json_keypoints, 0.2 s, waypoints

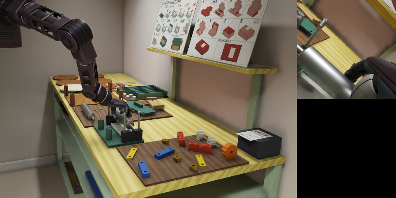R 401 -395 76, 24 -9 -97, 91 -32 26, 30, tips 13 19 104, 20 61 105, 5 61 105, -9 36 47, -18 35 42. Base. Camera -346 -1313 486, 68 69 -26, 72 -69 3
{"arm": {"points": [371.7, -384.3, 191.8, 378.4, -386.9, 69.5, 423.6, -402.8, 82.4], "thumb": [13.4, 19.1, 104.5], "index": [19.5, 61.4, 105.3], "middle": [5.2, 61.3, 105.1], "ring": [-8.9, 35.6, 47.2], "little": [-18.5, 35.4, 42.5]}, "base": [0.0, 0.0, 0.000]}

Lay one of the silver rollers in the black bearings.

{"arm": {"points": [371.3, -384.0, 191.5, 384.7, -389.0, 71.0, 416.5, -400.2, 80.1], "thumb": [14.9, 39.8, 98.1], "index": [18.6, 51.3, 103.2], "middle": [4.4, 51.4, 102.0], "ring": [-9.1, 35.7, 47.1], "little": [-18.1, 35.4, 42.3]}, "base": [0.0, -0.1, 0.000]}
